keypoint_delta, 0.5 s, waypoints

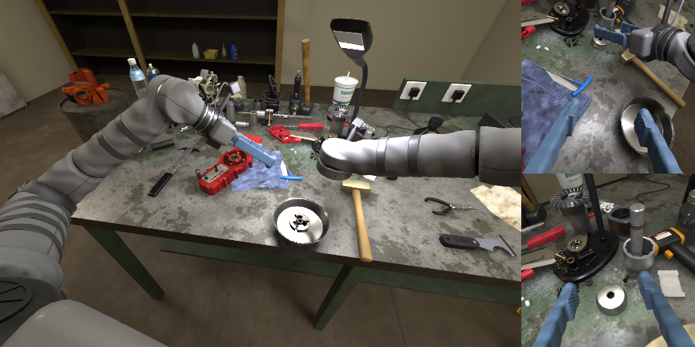R 269 445 575, 38 53 75, 89 0 -45, 80. L 3 359 465, 71 68 16, 40 -20 -90, 73. Camera 532, 0 68 73, 100 0 0

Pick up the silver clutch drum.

R511563529501500499501500499 L500500500501501500501500500
